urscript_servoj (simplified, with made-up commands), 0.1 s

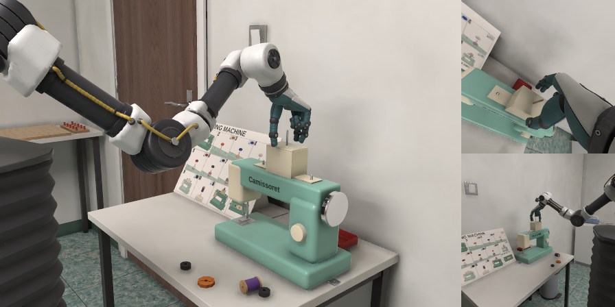R joints 40 28 85 14 -89 15, 579 -451 324, 0 0 -100, 93 -37 0, 71, tips 14 4 124, 24 89 125, 6 90 126, -10 40 66, -21 39 60. Torso joints 400. Base. Camera -429 -879 559, 84 49 -24, 51 -86 1
servoj([0.6927, 0.4818, 1.4763, 0.2525, -1.5497, 0.2664])
rq_move(67)
set_thumb([0.014, 0.004, 0.124])
set_index([0.024, 0.089, 0.125])
set_middle([0.006, 0.090, 0.126])
set_ring([-0.010, 0.040, 0.066])
set_little([-0.021, 0.039, 0.060])
set_torso([0.400])
set_base([0.000, 0.000, 0.0000])

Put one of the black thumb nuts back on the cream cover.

servoj([0.6981, 0.4805, 1.4789, 0.2513, -1.5582, 0.2655])
rq_move(68)
set_thumb([0.014, 0.004, 0.125])
set_middle([0.006, 0.089, 0.126])
set_base([0.000, 0.000, 0.0001])
